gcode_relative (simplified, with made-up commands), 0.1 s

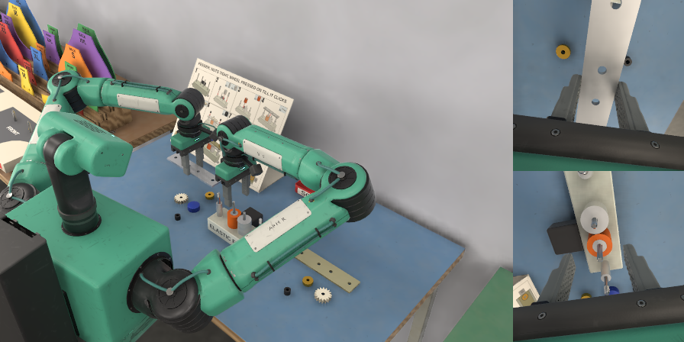R 482 -89 1009, 0 0 -100, -99 17 0, 57. L 513 89 1019, 0 0 -100, -99 17 0, 39. Base. Camera -426 -755 1924, 67 44 -59, 55 -83 0

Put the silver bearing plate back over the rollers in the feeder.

T1 G91 G1 X-3.8 Y-22.7 Z1.0 A0.0 B0.0 C0.0 S57.3
T2 G91 G1 X-3.6 Y-22.7 Z0.1 A0.0 B0.0 C0.0 S33.2
